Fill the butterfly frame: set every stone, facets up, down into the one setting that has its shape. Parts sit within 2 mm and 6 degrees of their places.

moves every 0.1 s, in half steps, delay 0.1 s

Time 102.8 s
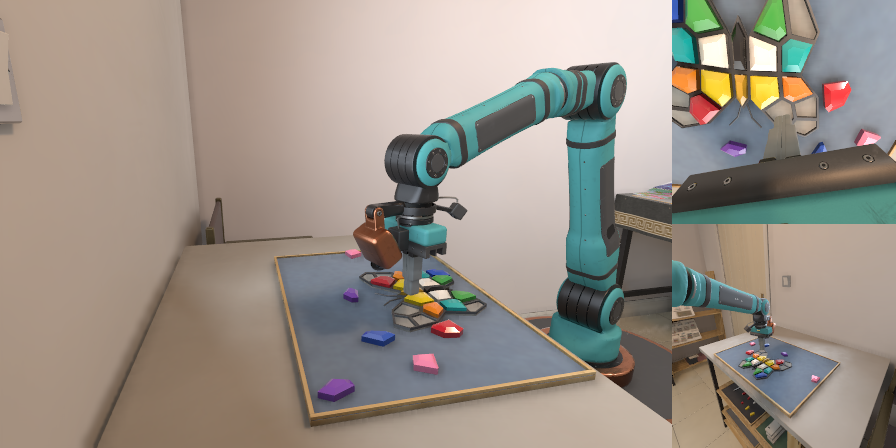C516 R529577414500600500550500413000

hold
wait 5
R527498469
R551498437
R572502408
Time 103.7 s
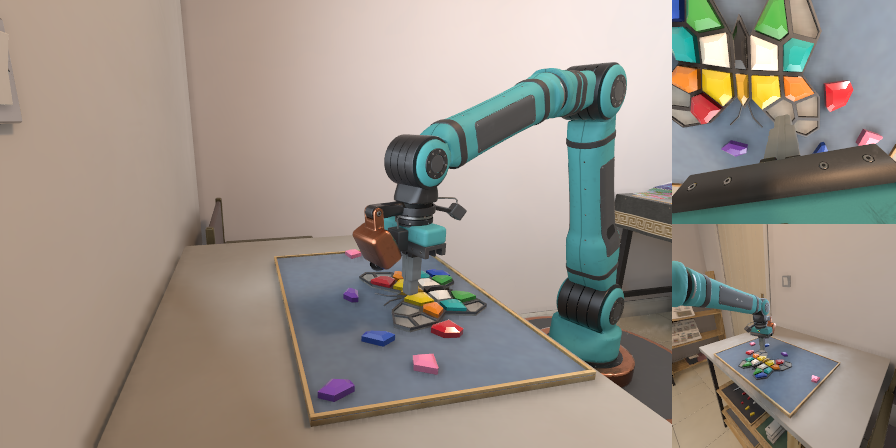C516 R530577413500600500550500413000

R571508405
R551514432
R527518465
hold
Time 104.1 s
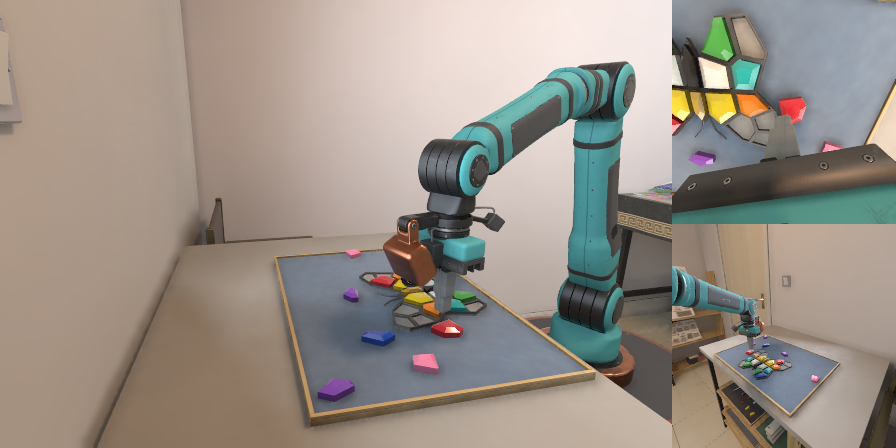C516 R541578398500600501550501414000

hold
hold
R501498503
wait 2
R501506503
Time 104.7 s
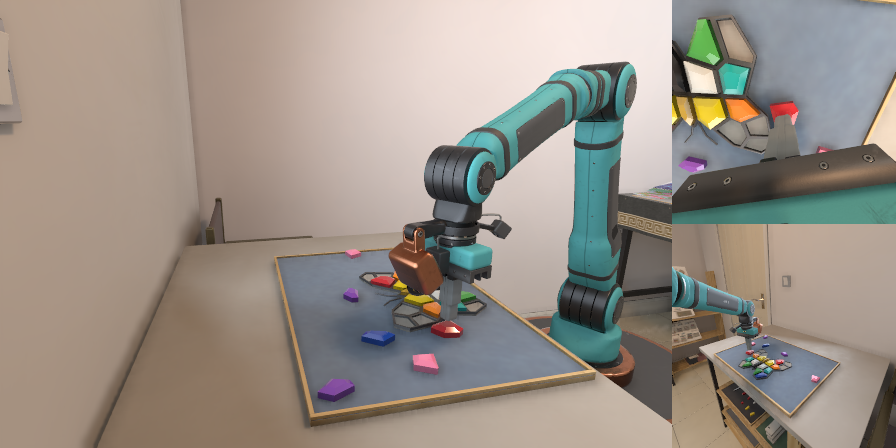C516 R542580397500600500550500414000

R501514503
R501518503
R501514503
hold
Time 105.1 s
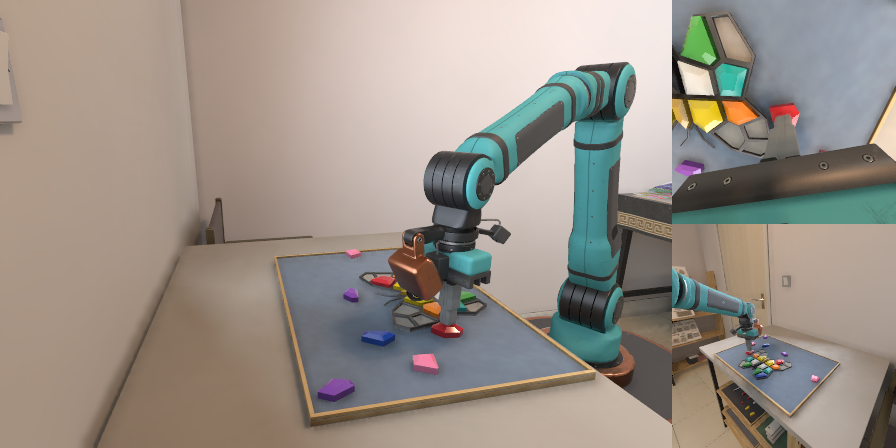C516 R542583397500600500550500414000

hold
R503502499
R505502496
R509502489
R512502484
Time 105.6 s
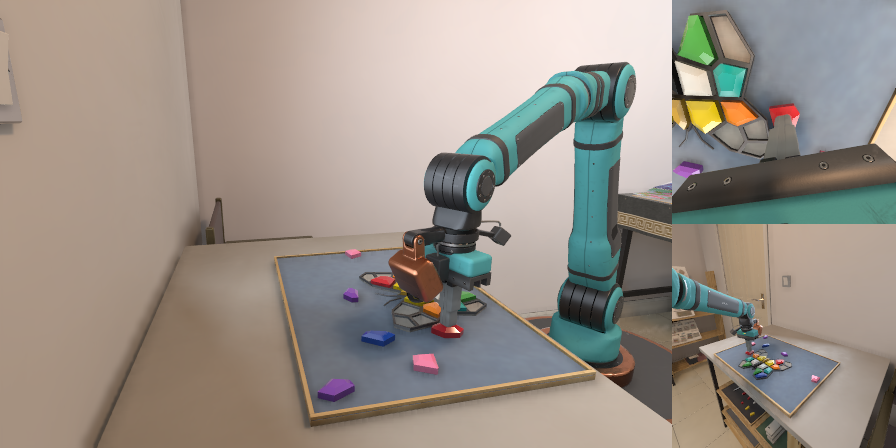C516 R542583397500600500550500414000

R512502484
R510502487
hold
R504498498
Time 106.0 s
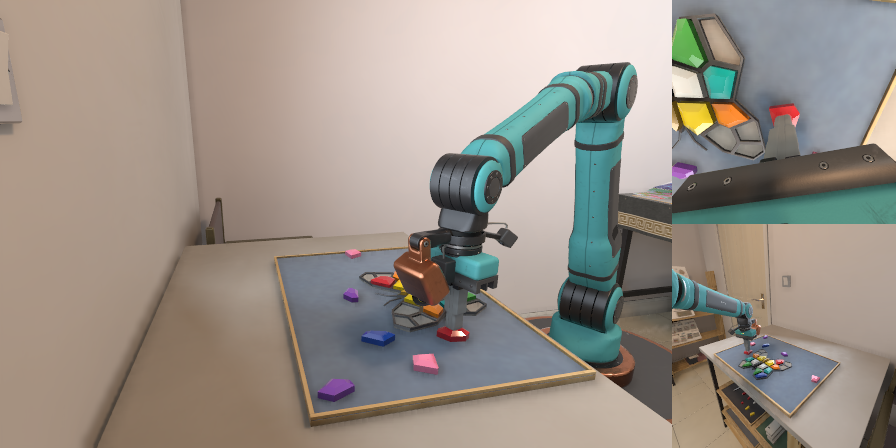C516 R543583394500600500550500414000

R503480499
R503462502498506499500
R504456505498528499500
R505468507500552500540
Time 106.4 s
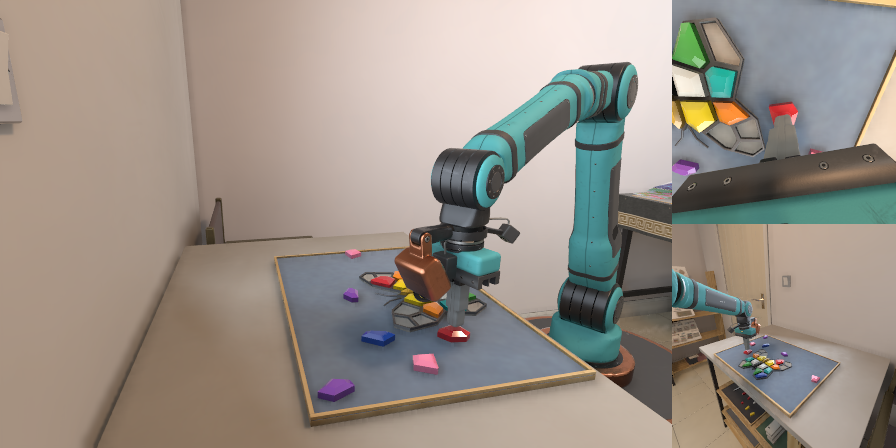C516 R544580393500600500549500413000

R506488510500572500540
R505504509500576500540
R504514507500556500532
R503518505
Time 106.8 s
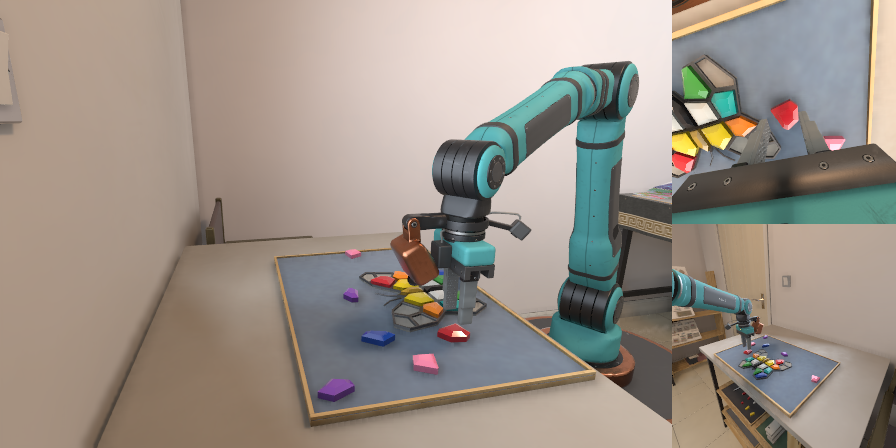C516 R544578395500600500512500401051

R502514504
hold
hold
hold
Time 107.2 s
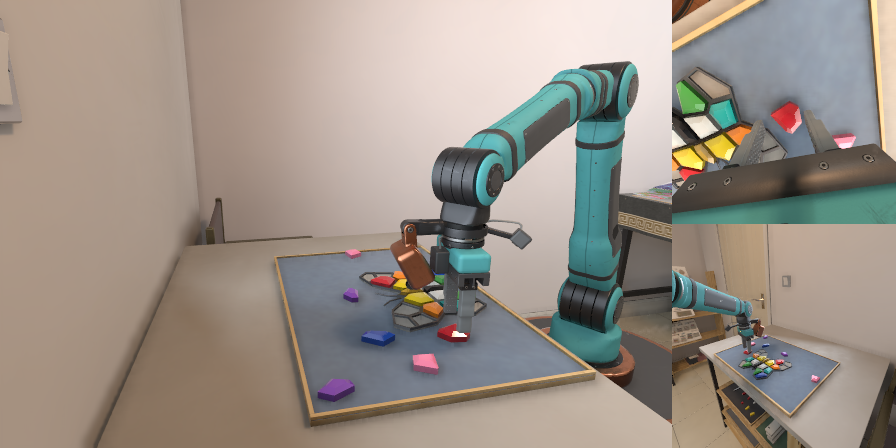C516 R544581395501600500504500400055

hold
R502510500
R504522498
R504528498
R502522498
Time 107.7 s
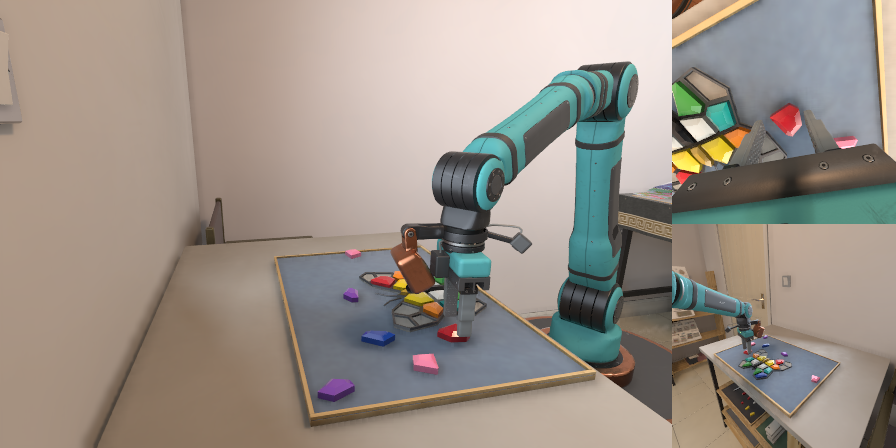C516 R545583395500600500505500400055

hold
R500502502500500500460
R500498502500500502460
R502498502500500502460
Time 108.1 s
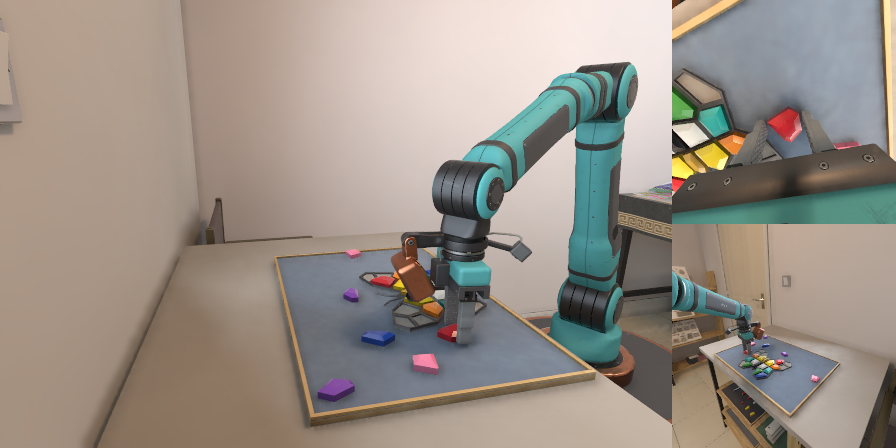C516 R545586394500600500505500400042

R502498502500500500490
R502494502500500500490
R500476502500500500490
R496456510498496500500
